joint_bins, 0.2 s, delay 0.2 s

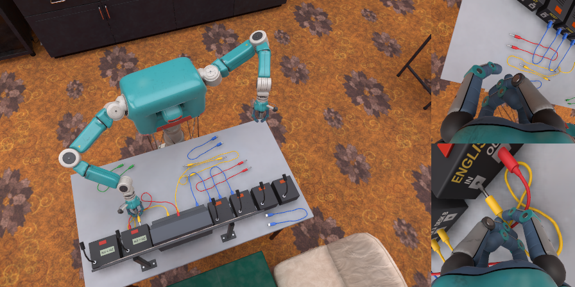R joints 50 75 -76 112 -142 52 76, 490 -378 33, 55 -5 -83, -83 8 -55, 0, tips 0 18 96, 7 0 121, 0 -16 69, -8 0 121. L joints 81 118 -72 129 -71 63 6, 361 414 293, 38 -17 -91, 82 -38 42, 0, tips 0 -18 96, 12 0 123, 0 16 68, -12 0 123. Torso joints 501. Base. Camera 1033 -185 1659, -42 21 -88, 42 91 1

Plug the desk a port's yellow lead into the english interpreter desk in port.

133 127 124 125 130 126 128 0 128 128 128 128 128 128 128 128 128 128 128 128 128 128 128 128 128 128 128 0 128 128 128 128 128 128 128 128 128 128 128 128 128 128 128 128
